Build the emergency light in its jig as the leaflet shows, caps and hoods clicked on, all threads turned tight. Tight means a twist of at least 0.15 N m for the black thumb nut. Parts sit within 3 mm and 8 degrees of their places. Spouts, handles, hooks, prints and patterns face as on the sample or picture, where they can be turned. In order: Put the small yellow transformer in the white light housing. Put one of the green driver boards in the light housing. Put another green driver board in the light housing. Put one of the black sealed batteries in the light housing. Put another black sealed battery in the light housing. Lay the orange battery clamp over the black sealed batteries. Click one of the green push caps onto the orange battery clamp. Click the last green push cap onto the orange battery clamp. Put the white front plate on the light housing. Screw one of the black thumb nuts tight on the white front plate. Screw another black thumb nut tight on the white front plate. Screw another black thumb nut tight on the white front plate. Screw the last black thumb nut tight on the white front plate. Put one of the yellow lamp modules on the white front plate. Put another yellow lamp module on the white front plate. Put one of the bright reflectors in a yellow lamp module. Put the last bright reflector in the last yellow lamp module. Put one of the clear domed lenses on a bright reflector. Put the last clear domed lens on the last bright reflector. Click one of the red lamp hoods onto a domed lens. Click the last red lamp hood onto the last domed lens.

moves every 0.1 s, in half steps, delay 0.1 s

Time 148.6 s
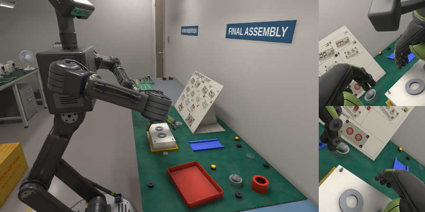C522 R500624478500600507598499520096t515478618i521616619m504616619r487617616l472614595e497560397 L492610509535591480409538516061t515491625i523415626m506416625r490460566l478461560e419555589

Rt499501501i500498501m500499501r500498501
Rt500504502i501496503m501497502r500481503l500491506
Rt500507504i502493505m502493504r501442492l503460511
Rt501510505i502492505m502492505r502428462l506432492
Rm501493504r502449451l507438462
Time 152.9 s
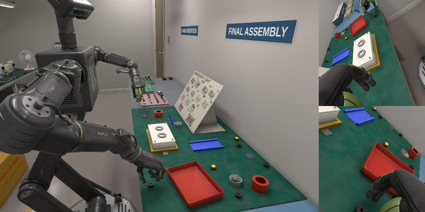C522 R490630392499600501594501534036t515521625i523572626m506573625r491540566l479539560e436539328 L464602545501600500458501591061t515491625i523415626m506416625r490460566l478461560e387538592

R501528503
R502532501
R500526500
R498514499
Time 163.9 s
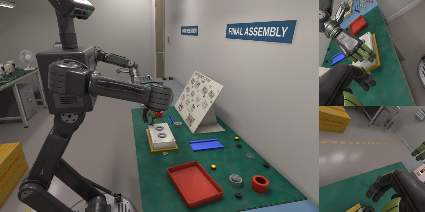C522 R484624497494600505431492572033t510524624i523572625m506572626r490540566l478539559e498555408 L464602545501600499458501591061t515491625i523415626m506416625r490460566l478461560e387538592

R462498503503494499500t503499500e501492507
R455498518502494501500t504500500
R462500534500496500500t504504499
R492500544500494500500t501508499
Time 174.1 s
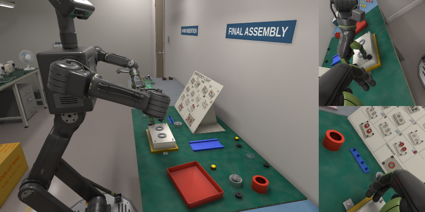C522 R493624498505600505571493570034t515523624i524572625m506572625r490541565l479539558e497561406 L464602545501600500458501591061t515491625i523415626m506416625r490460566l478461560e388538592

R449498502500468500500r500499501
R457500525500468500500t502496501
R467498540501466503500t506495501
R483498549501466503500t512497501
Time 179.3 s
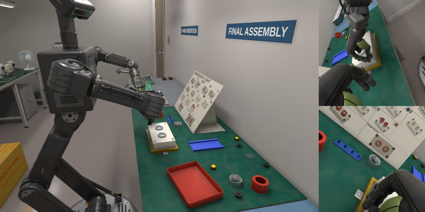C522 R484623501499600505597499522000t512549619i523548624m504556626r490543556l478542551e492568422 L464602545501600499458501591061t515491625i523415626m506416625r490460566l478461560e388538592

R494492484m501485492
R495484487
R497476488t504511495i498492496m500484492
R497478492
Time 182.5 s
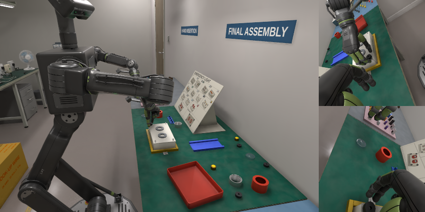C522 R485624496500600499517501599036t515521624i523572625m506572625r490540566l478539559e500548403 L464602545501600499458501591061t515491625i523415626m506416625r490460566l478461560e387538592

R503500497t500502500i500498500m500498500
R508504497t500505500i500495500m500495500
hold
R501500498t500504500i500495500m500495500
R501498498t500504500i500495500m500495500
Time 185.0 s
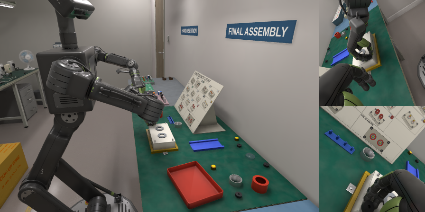C522 R485625496500600500598500518010t509535623i525562625m505558624r490541557l478541552e491571420 L464602545501600499458501591061t515491625i523415626m506416625r490460566l478461560e388538592

Rt504505499i499497499m500497499
R500496500t499499500i500501500m500501500r500499501l500499501
Rt499497500i500503500m500503500
R499494497t500496500i500505500m500505500
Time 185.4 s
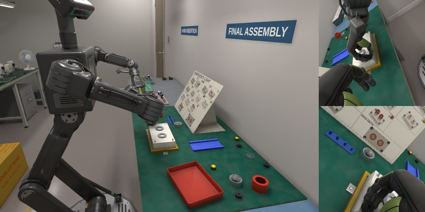C522 R486625496500600500598500518013t508533623i525563625m505559625r491541557l478541552e491571420 L464602545501600499458501591061t515491625i523415626m506416625r490460566l478461560e388538592

Rt504488500i500512500m500514500r500500502l501499503
Rt506489501i500508501m501512501r499501504l501499504 L499496497
Rt505493501i499504500m501507500r500500505l500499503 L502490490499494497500
R499494497i499500500 L509482480498486495500
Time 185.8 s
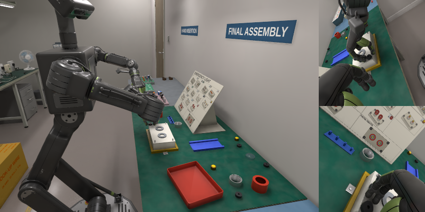C522 R486624496500600500598500518035t513522624i525573625m506572625r490541560l479540555e491571420 L464602545501600499458501591061t515491625i523415626m506416625r490460566l478461560e387538592

R501480494r500500502l500500502 L517484466494480493500
R509466484500498500500t501500500r500500502l500500503 L526490455493476491500
R526464459l501500502 L533498444493470491500
R544470434500498500500r500500502l500500502e522468429 L534502441491468490500
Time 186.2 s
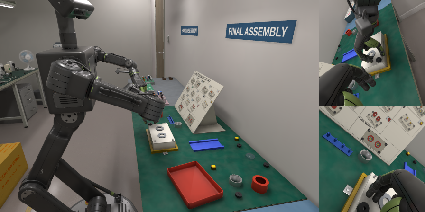C522 R487619494500600500598500519036t514521624i524572625m506572625r490541564l478540558e493568416 L469600537507600496444507582061t515491625i523415626m506416625r490460566l478461560e390538592

R555484417502496501500r500500502l501500501e518468403 L533502438490468489500
R560496411500496500500e508474395 L533502438490468489500
R560502412500496500500e499478397 L532504440489470491500
R558504416500496500500e491478400 L532504442489470491500
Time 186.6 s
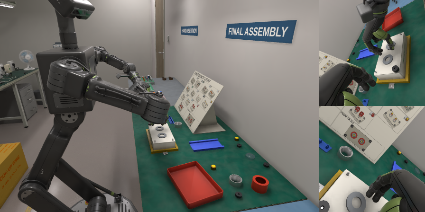C522 R500617477499600500598501521036t515521624i524572625m506572625r490540566l479540559e496562394 L477601524516598491427517566061t515491625i523415626m506416625r490460566l478461560e399538593

R559504414500496500500e483478403 L535506443486470492500
R560504411e476478405 L542504444484468491500
R562504407500496500500e470474409 L542504442484468491500
R564504408e467472414 L541504439484468491500
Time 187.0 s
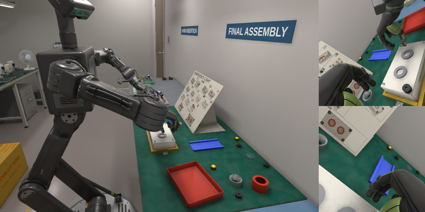C522 R513619458499600500597501524036t515521624i524572625m506572625r490540566l479540559e491557373 L486602512523596486416528547061t515491625i523415626m506416625r490460566l478461560e415544591

R561504409500496500500e465474424 L532506442484468491500
R561504409e462480431 L522506444486470492500
R563502410501496498500e463478440 L515506456487476494500e546558470
R561504409e467478451 L513512469489482495500
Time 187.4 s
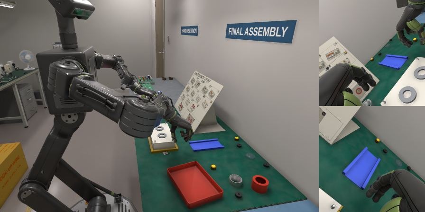C522 R527620439499600500596501526036t515521624i524572625m506572625r490540566l479540559e483552358 L493604500532593481410536524061t515491625i523415626m506416625r490460566l478461560e429557585

R560504411500496500500 L509510484494490498500
R560504411
R563504410501498498500
R562504411501496498500
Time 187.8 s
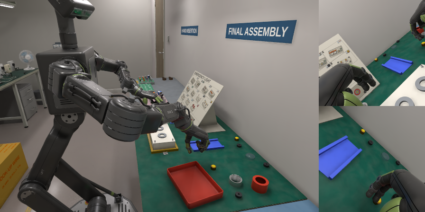C522 R541621420499600500596501529036t515521624i524572625m506572625r490540566l479540559e477548350 L495605497535592480409538517061t515491625i523415626m506416625r490460566l478461560e431561583

R562504411
R560504411498496499500e501488498
R560504411498496499500e504486502
R562502411
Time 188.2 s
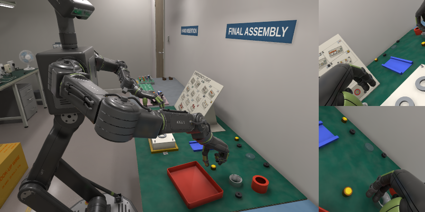C522 R555623400499600500595501532036t515521624i524572625m506572625r490540566l479540559e476546349 L495605497535592480409538517061t515491625i523415626m506416625r490460566l478461560e431560583

R559510414500496500500
R553516423
R539528440498496499500
R524534465
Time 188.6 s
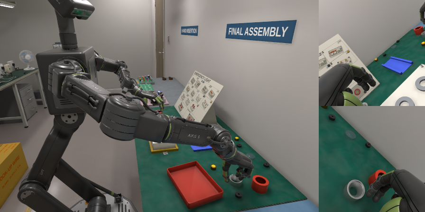C522 R568626382499600501594501533036t515521624i524572625m506572625r490540566l479540559e479550353 L495605497535592480409538517061t515491625i523415626m506416625r490460566l478461560e431561583

R509526484
hold
R497498501
R497496501501500498500
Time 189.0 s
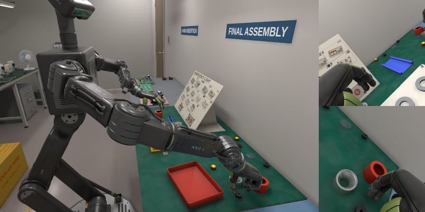C522 R570631379499600500594501534036t515521624i524572625m506572625r490540566l479540559e480553355 L495605497535592480409538517061t515491625i523415626m506416625r490460566l478461560e431561583

hold
hold
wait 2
R498496504
R499494506 L497498503
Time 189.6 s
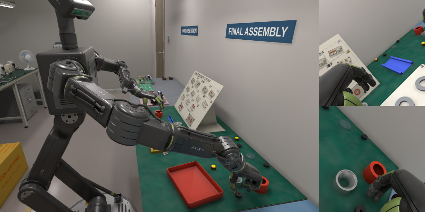C522 R570631379500600500594500534036t515521624i524572625m506572625r490540566l479540559e480553355 L495606497534592480409538517061t515491625i523415626m506416625r490460566l478461560e431561583

hold
hold
hold
R494512499
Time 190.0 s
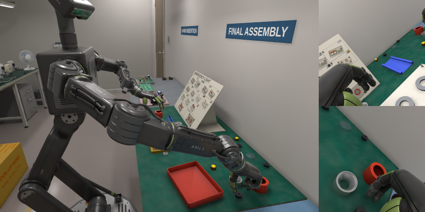C522 R571630380500600500594500534036t515521624i524572625m506572625r490540566l479540559e480553355 L494605497535592480409538517061t515491625i523415626m506416625r490460566l478461560e431560583

R492526499500502500500
R494530499
R496524500
R497512501
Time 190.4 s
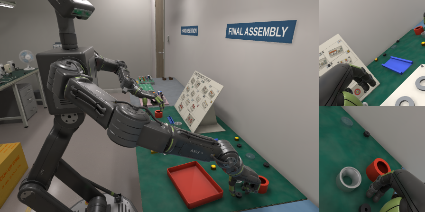C522 R570636379500600500594500534036t515521624i524572625m506572625r490540566l479540559e480556356 L494606497534592480409538517061t515491625i523415626m506416625r490460566l478461560e431560583

hold
hold
hold
R498498499t500505500i500496500m500496500
hold
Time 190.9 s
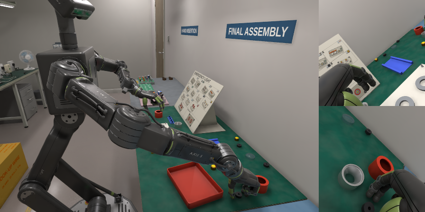C522 R570637379500600500594500534034t515522624i524572625m506571625r490540566l479540559e480557357 L494605497535592480409538517061t515491625i523415626m506416625r490460566l478461560e431560583

Ri500496500m500496500
Rt500504500i500496500m500496500
Rt500504500i500496500m500496500
Rt500504500i500496500m500496500
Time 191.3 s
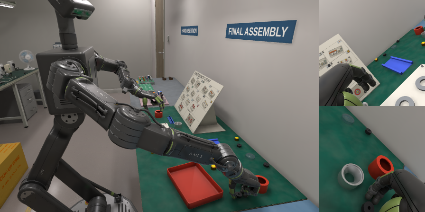C522 R570637379500600500594500534024t515527624i524566625m506566625r490540566l479540559e480557357 L494605497535592480409538517061t515491625i523415626m506416625r490460566l478461560e431560583

Rt500504500i500496500m500496500
Rt500504500i500496500m500496500
Rt500504500i500496500m500496500
R497496501t500500499i500501500m500495500
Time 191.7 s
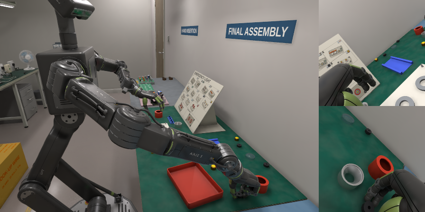C522 R570637379500600500594500534017t515529625i524562625m506561625r490540566l479540559e480557357 L494605497535592480409538517061t515491625i523415626m506416625r490460566l478461560e431560583

R497478503498496499500t500502500i500499500m501500500
R493454506498492499500t501508498i499497499m500498499r500500499
R479436519500486500500t501513497i499494499m500497498r500500497l500500497e490462474
R460432537500482500500t501510497i499496499
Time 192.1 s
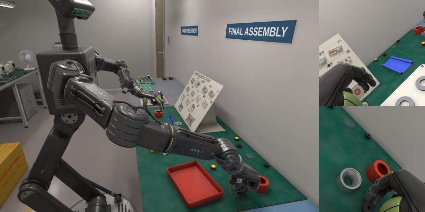C522 R568630381500600500592500539016t515531624i524562625m506561625r490540565l479540558e479552353 L495606497534592480409538517061t515491625i523415626m506416625r490460566l478461560e431560583

R441446557500478500500t501510497i499495498m500495497r500500497
R427466569500476500500t501511497i499494498r500500497l501500498
R422482575501476503500t501512497i499493498m500494498l501501498
R421486577501476503500t501514496i499493498m499494498r500500497l500501498
